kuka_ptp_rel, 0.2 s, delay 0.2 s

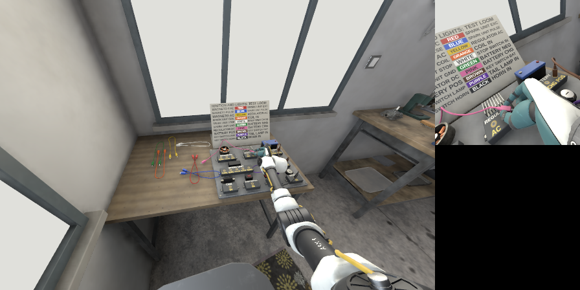R joints 32 21 55 31 -23 52, 673 -413 50, 68 47 -56, 59 -80 5, 1, tips 15 36 124, 16 59 125, 6 45 64, -10 42 58, -21 41 52. Torso joints 372. Base. Camera 77 -10 666, 74 -20 -64, -25 -97 1

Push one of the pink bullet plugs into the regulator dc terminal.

GRIP(0.0)
SET_thumb({thumb_x 0.2, thumb_y 1.6, thumb_z -0.1})
SET_index({index_x 0.7, index_y -3.3, index_z -1.6})
